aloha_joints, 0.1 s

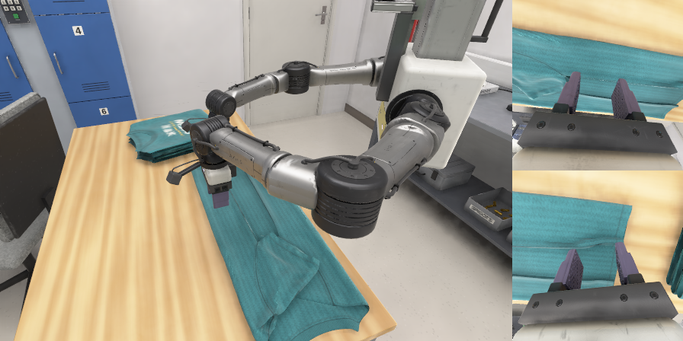R joints 86 -13 -91 49 83 -73 8, 614 177 92, 19 17 -97, 80 -59 5, 50. L joints 105 70 -107 103 95 -86 70, 483 428 139, -1 0 -100, 61 -80 0, 48. Torso joints 222. Base. Camera 228 943 622, 23 -78 -58, -96 -29 0
[1.838, 1.222, -1.872, 1.804, 1.653, -1.506, 1.217, 0.51, 1.508, -0.221, -1.595, 0.849, 1.443, -1.281, 0.142, 0.53, 0.222, 0.000, 0.000, 0.000]

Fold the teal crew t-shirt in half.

[1.819, 1.159, -1.862, 1.773, 1.659, -1.490, 1.246, 0.51, 1.488, -0.226, -1.594, 0.809, 1.413, -1.235, 0.221, 0.53, 0.222, 0.000, 0.000, 0.000]
